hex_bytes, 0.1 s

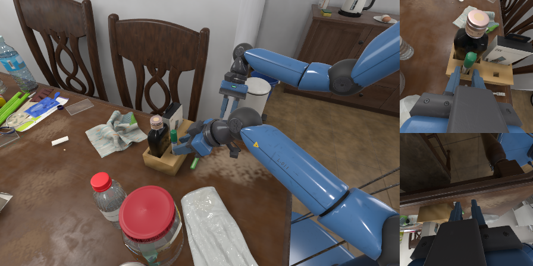R 118 498 571, -21 81 -54, 94 1 -35, 25. L -39 459 388, -66 69 29, 40 0 92, 30. Base. Camera 558, 2 72 69, 100 -3 0

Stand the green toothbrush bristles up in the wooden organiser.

71C7BB856800800800BD37F17F87467EB7FD815AF8800800800
